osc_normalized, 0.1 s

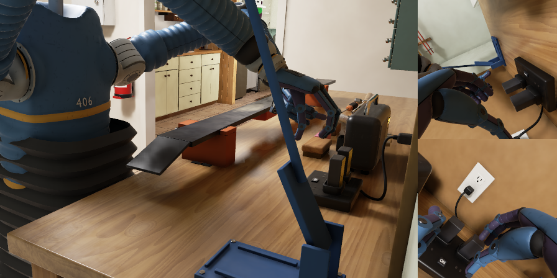R 729 73 146, 25 4 -97, 97 0 25, 46, tips 15 11 144, 23 72 142, 6 72 142, -10 72 137. L 699 213 151, 90 -20 -38, 19 98 -8, 72, tips 15 2 142, 23 -86 142, 6 -85 142, -10 -86 137. Camera 947 -776 363, -47 84 -27, 87 49 3

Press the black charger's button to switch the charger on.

[-0.115, 0.015, -0.009, -0.019, 0.107, 0.000, 0.22, 0.000, 0.000, 0.000, 0.000, 0.000, 0.000, 0.000, 0.000, 0.000, 0.000, 0.000, 0.000, -0.038, 0.048, 0.037, 0.000, 0.000, 0.001, -0.29, 0.000, 0.000, 0.000, 0.000, 0.000, 0.000, 0.000, 0.000, 0.000, 0.000, 0.000, 0.000]
